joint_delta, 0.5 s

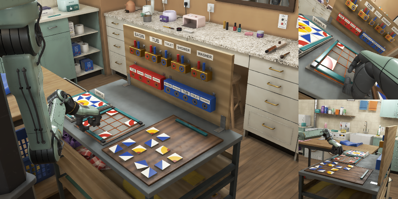R joints -34 -1 100 -37 -77 61, 533 169 31, 10 -3 -99, 89 -43 11, 8, tips 22 37 129, 24 74 131, 8 53 77, -13 51 69. Torso joints 767. Base. Camera -563 -786 893, 78 44 -45, 48 -88 -4

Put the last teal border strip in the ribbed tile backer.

R667518504583563340501t500499500i499502500m500500511r500498510 B500500500
